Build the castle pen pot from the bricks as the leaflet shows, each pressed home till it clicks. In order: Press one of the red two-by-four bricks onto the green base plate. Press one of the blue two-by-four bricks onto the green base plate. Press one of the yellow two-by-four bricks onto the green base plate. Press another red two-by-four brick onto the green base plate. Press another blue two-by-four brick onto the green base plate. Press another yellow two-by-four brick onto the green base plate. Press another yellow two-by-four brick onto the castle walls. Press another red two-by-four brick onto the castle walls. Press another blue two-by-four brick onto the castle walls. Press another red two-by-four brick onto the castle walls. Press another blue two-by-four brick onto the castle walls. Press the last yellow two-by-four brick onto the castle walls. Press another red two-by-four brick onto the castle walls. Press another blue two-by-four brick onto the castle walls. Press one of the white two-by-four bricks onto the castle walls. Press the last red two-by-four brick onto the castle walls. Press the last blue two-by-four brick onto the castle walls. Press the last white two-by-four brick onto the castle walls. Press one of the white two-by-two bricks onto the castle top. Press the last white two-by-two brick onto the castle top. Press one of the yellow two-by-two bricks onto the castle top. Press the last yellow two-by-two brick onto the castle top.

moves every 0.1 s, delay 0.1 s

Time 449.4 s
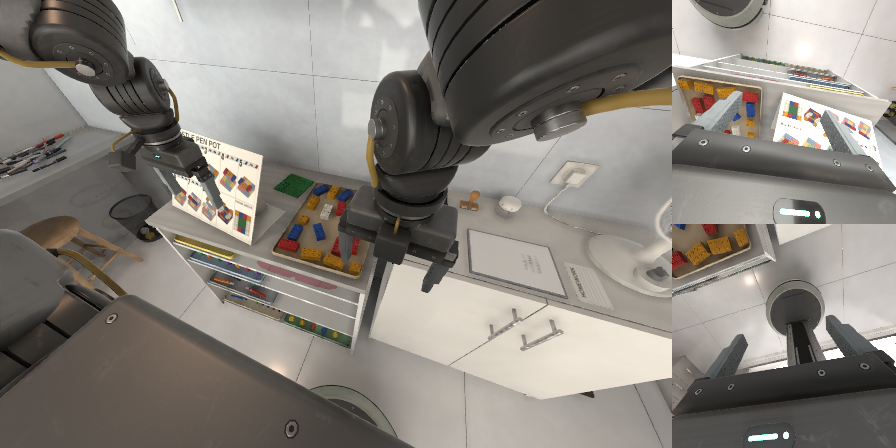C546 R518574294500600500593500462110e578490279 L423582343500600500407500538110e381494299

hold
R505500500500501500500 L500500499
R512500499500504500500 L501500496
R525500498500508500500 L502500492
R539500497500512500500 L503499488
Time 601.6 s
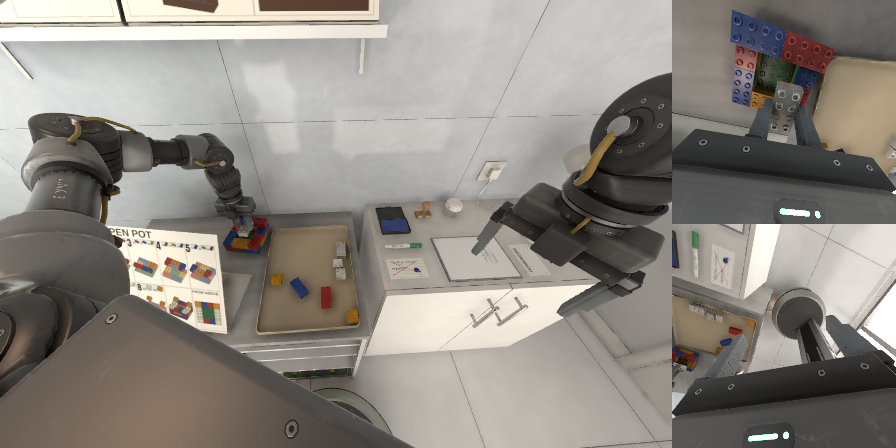C546 R566574292500600500561500421110e617490257 L415648383501600500600499493030e388550336

L473501514500504501500
L487503507
L495505502
L499507500e500509500
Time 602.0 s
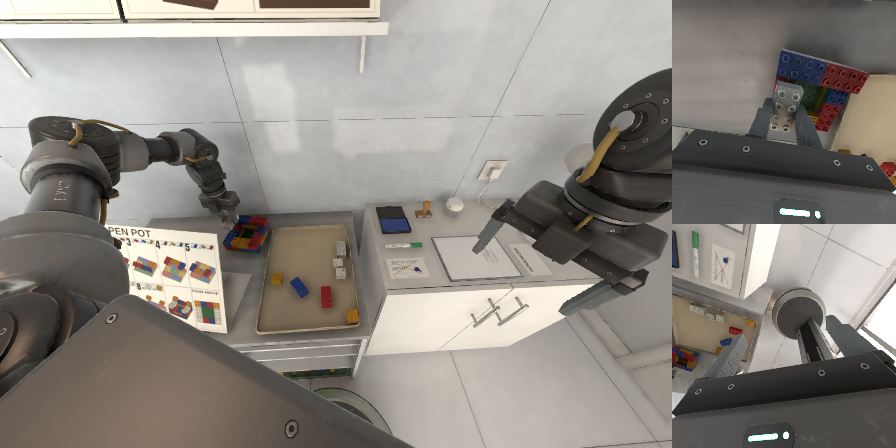C546 R566573292500600500561500421110e617490256 L402649389500600500599500487030e388551336

L500505500
L500503500
hold
hold
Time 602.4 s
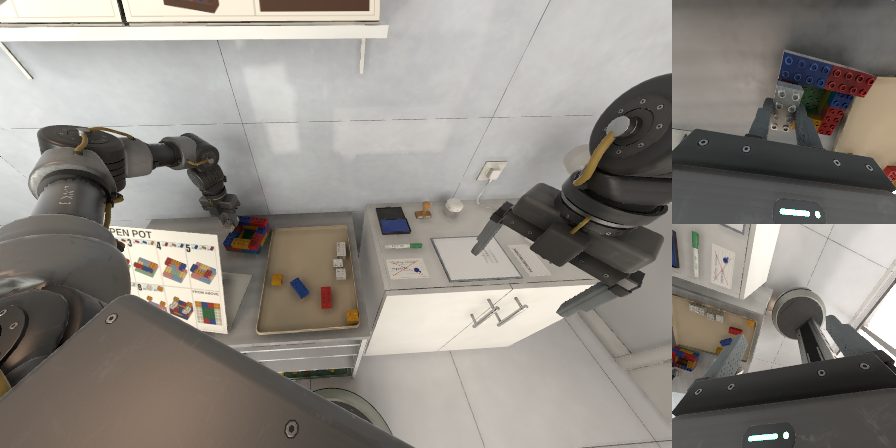C546 R566574292500600500561500421110e617491257 L401652389500600500599500487030e389554336

hold
hold
L500504499
L500508498
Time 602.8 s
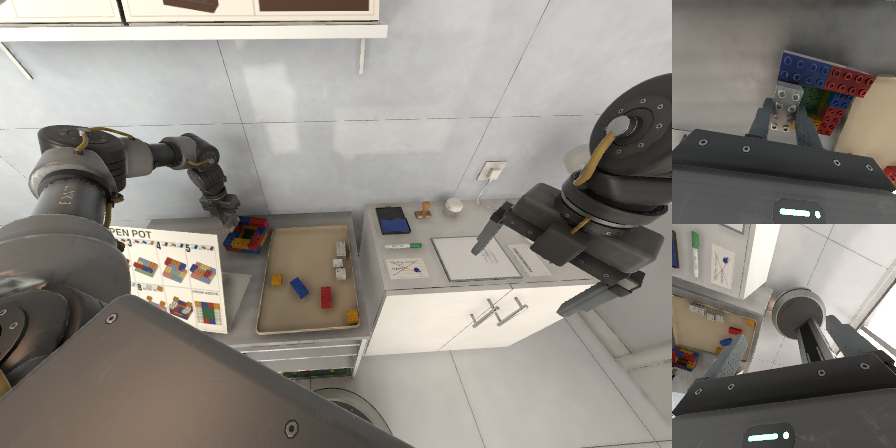C546 R566574292500600500561500421110e617491257 L401652389500600500599500487030e388554336

L501511499
L501512501
L500511501
L500508500
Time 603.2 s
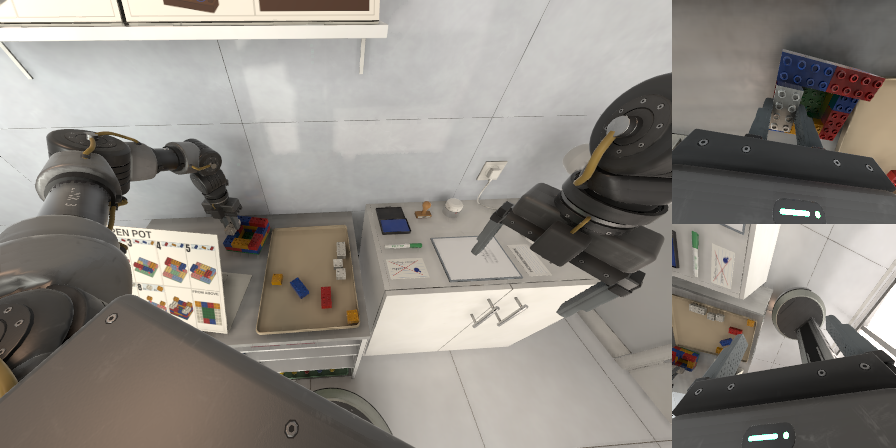C546 R566574292500600500561500421110e617490257 L402656389500600500599500487030e389556337

L500505500
L500503500
hold
hold
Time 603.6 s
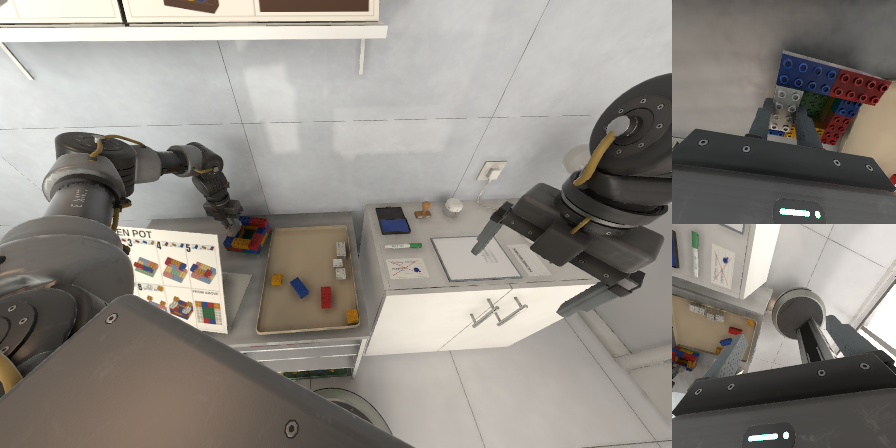C546 R566574292500600500561500421110e617491257 L402658389500600500599500487030e390558338

L499500500
L499499499
L499500499
L500502500
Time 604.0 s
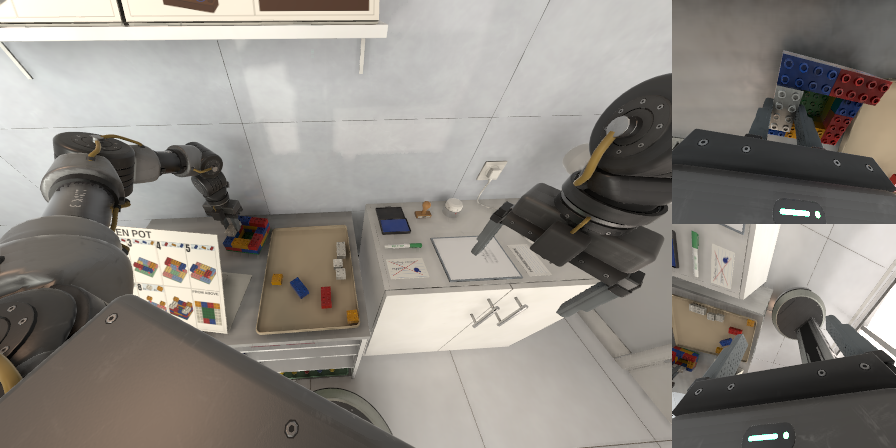C546 R566574292500600500561500421110e617491257 L401658389500600500599500487030e390557337

hold
L500502500
hold
L500503500
hold
